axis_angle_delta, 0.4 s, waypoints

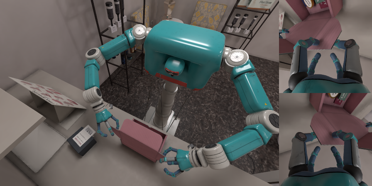R 587 -153 1042, 33 62 -72, 37 62 70, 49, tips 0 -31 123, 31 0 123, 0 31 122, -31 0 123. L 589 150 1048, 31 -64 -70, -33 62 -71, 45, tips 0 30 122, 30 0 122, 0 -28 122, -29 0 122. Base. Camera 747 93 1696, -55 -28 -79, -47 88 1

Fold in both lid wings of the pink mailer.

right position: -1.1 -0.4 -0.2; rotation: 0.14 0.32 -0.94 19.4; gripper: 5.3; thumb: 0.0 -0.2 0.1; index: 0.3 0.0 0.1; middle: 0.0 0.2 0.1; ring: -0.2 0.0 0.1
left position: -1.1 0.5 -0.3; rotation: -0.13 0.33 0.94 21.7; gripper: 5.4; thumb: 0.0 0.5 0.2; index: 0.5 0.0 0.2; middle: 0.0 -0.5 0.1; ring: -0.4 0.0 0.1
base: 0.0 0.0 0.0
